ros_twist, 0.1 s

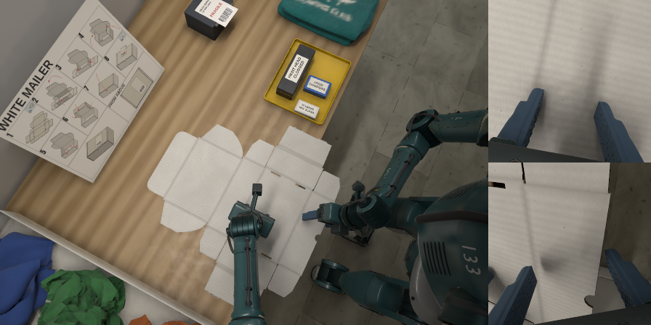R 285 31 813, 40 21 -89, -87 -22 -44, 72. L 451 91 817, 0 -32 -95, -100 1 0, 54. Base. Camera 424 206 1824, 12 -22 -97, -89 -45 -1

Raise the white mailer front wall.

right_twist: {linear: {x: 0.032, y: -0.004, z: 0.116}, angular: {x: 0.11, y: -0.17, z: 0.08}}
right_gripper: {position: 0.072}
left_twist: {linear: {x: 0.000, y: 0.000, z: 0.000}, angular: {x: 0.00, y: 0.00, z: 0.00}}
left_gripper: {position: 0.054}
cmd_vel: {linear: {x: 0.000, y: 0.000}, angular: {z: 0.00}}
